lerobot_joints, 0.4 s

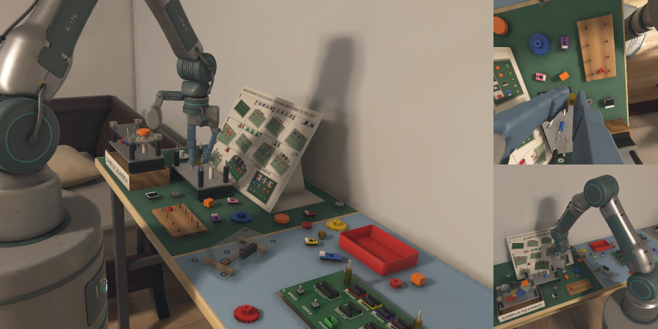R joints -52 31 112 0 38 -35, 342 395 933, 0 0 -100, -100 6 0, 13. Torso joints 199. Base. Camera 355 -786 1363, 10 93 -35, 100 -9 5
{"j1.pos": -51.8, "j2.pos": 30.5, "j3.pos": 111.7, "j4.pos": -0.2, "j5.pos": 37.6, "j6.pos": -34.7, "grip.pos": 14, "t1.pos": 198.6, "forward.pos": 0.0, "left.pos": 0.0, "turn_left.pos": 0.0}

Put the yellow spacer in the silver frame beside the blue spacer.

{"j1.pos": -56.7, "j2.pos": 39.7, "j3.pos": 95.4, "j4.pos": 0.3, "j5.pos": 44.4, "j6.pos": -71.4, "grip.pos": 10, "t1.pos": 198.6, "forward.pos": 0.0, "left.pos": 0.0, "turn_left.pos": 0.0}
